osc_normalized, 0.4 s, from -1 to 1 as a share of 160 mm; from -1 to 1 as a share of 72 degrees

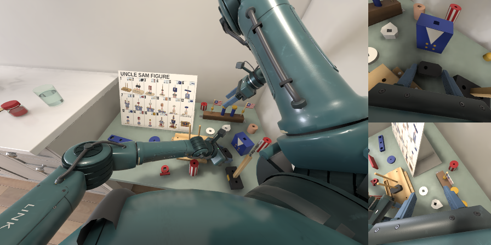R 445 -432 194, 43 36 -83, 65 -76 0, 68. L 286 -338 24, -6 -74 -67, -100 8 0, 62. Base. Head -26 45. Camera 102 -36 532, 63 -31 -71, -44 -90 0

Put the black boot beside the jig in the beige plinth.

[0.000, 0.000, 0.000, 0.000, 0.000, 0.000, -0.24, -0.002, 0.002, 0.026, 0.000, 0.000, 0.000, 0.16, 0.000, 0.000, 0.000, 0.000, 0.000]
